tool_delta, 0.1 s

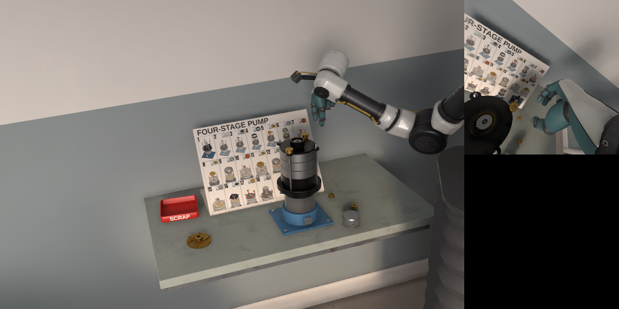R 224 562 1403, -1 100 1, -6 -1 100, 32, tips 15 24 124, 24 70 125, 6 70 125, -10 40 66, -22 39 60. Base. Camera 880, -4 43 90, 100 9 0

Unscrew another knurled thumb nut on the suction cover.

R552451501501499521501t500500500i500500500m500500500r500500500l500500500 B500500500
